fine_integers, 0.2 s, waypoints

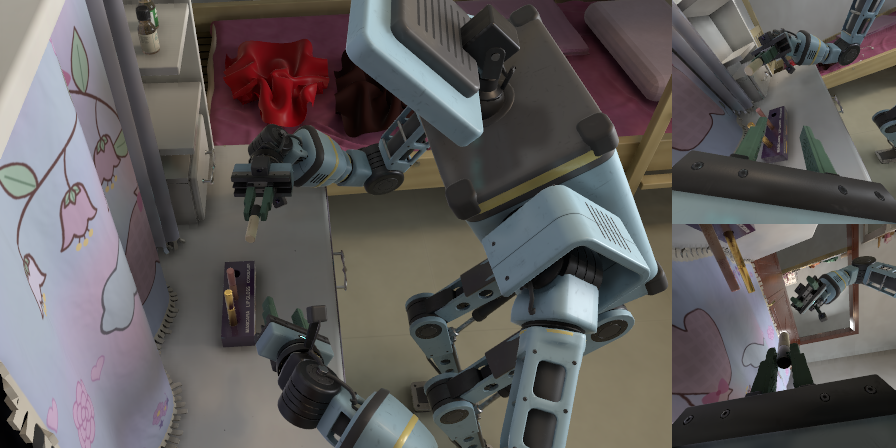R 504 -27 954, 18 98 10, -98 18 6, 18. L 471 162 911, 11 -93 -34, -81 11 -58, 47. Base. Camera 483 800 1805, -10 -67 -73, -99 13 2
50360,-2748,95441,-9735,12531,11617,1820,47126,16239,91117,11180,-19655,14660,4694,0,0,0

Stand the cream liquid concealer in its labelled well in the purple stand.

51843,-2926,93849,-12644,13998,10031,844,46582,17269,89928,13143,-18630,12056,5194,-16,17,-1
